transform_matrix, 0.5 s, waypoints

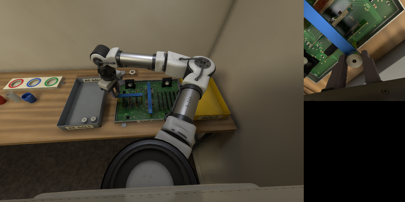R 648 173 922, -1 0 -100, -88 47 0, 26. Base. Head -2 54. Camera 242 -3 1410, 58 -2 -81, -4 -100 0
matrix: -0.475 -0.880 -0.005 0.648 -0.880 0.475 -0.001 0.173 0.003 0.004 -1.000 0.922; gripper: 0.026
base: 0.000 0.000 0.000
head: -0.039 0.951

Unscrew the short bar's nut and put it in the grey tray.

matrix: -0.427 -0.904 -0.004 0.649 -0.904 0.427 -0.001 0.173 0.003 0.003 -1.000 0.922; gripper: 0.041
